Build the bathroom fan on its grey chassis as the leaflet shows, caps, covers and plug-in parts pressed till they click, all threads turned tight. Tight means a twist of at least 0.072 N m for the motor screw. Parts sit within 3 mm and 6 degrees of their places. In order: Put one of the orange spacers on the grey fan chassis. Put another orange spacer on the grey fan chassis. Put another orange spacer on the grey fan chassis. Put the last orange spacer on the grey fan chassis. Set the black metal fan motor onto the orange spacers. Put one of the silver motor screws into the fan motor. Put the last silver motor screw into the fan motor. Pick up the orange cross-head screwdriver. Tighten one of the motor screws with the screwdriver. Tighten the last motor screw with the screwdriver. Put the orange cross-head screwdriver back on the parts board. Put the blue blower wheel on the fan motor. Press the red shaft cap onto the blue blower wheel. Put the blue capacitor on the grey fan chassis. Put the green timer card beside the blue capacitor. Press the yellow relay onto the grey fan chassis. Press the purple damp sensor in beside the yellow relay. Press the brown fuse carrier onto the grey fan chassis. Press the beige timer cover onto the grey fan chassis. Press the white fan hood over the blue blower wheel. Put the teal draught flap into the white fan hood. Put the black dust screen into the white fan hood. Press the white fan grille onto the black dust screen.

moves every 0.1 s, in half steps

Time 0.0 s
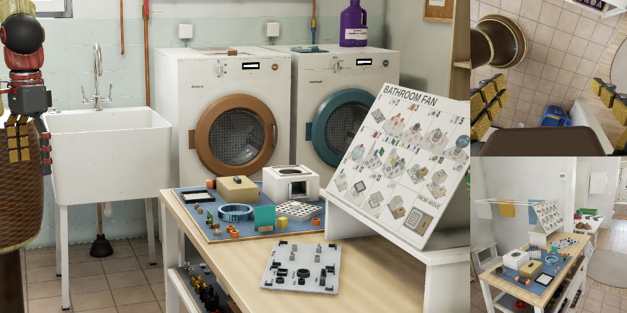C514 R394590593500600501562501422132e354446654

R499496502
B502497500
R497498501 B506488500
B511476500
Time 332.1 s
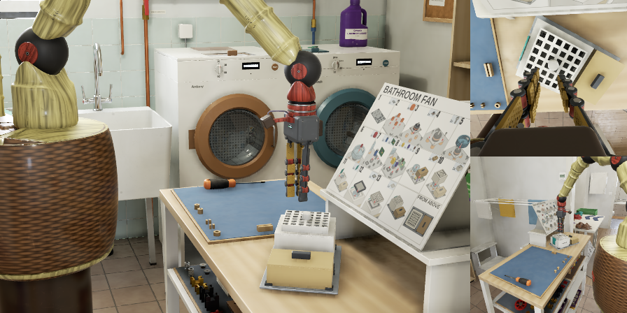C514 R535609622499600500531500405031e459471646

R419442521
R414448523500500500500
R419454521
R424460520
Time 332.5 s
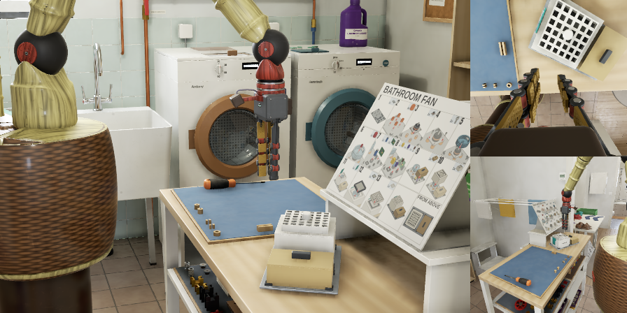C514 R519598626501600500531499405031e445457650

R444468516
R462478511
R480490504
hold
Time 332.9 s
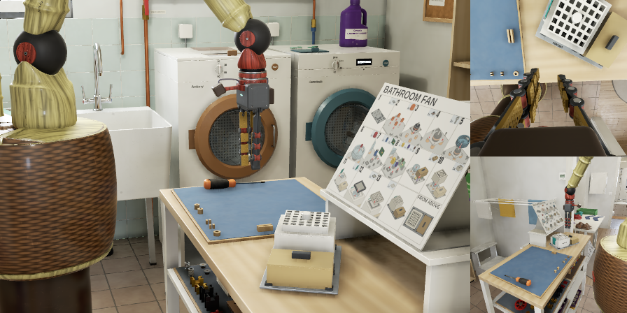C514 R510594629500600500531500405031e438452652

R497498501
hold
R495496502501500498500
R496496500
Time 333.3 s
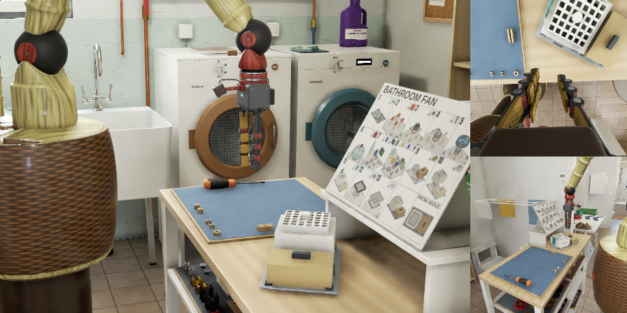C514 R510594629500600500531500405031e438452652

hold
hold
hold
hold
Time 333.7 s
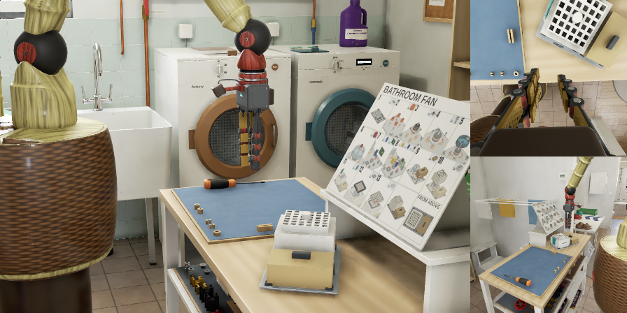C514 R510594629500600500531500405031e438452652

hold
hold
hold
hold
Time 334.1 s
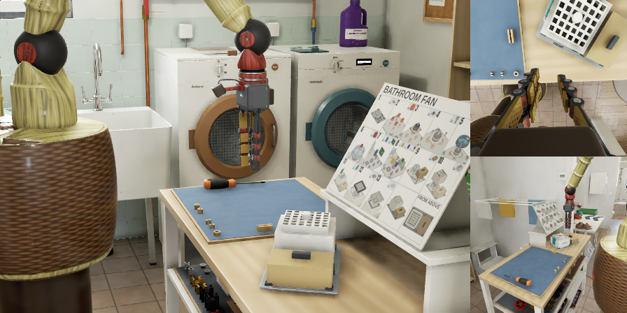C514 R510594629500600500531500405031e438452652

hold
hold
hold
hold
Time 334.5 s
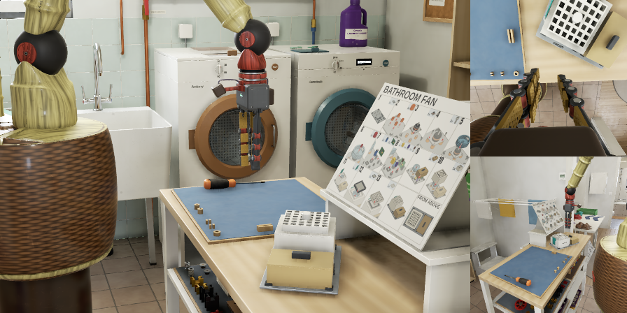C514 R510594629500600500531500405031e438452652

done
